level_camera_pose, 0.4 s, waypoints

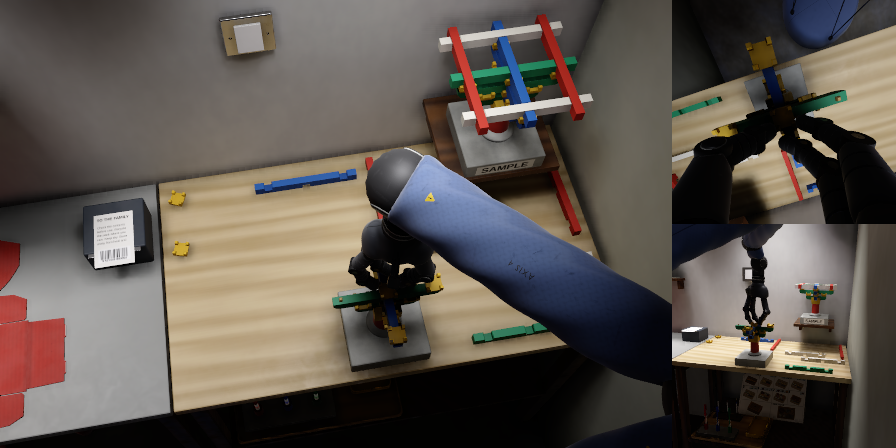R 74 1138 502, -5 100 -1, -98 -5 20, 12, tips 0 -21 177, 15 24 178, -15 3 177. Base. Camera 1343, -1 88 47, 100 1 0
R519785376495600499402495520012t500500500i500500500m500500500 B500500500

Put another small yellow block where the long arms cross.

R519785376495600499402495520029t500492500i500508500m500516501
